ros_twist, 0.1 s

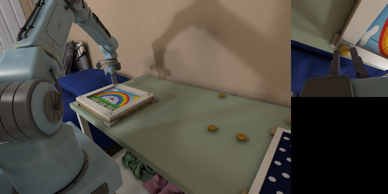R 518 390 55, 0 0 -100, -79 -62 0, 24. Base. Camera 46 -381 341, 60 67 -42, 71 -70 -10

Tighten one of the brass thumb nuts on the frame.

twist: {linear: {x: 0.005, y: -0.020, z: 0.002}, angular: {x: 0.00, y: 0.00, z: -2.11}}
gripper: {position: 0.019}
cmd_vel: {linear: {x: 0.000, y: 0.000}, angular: {z: 0.00}}
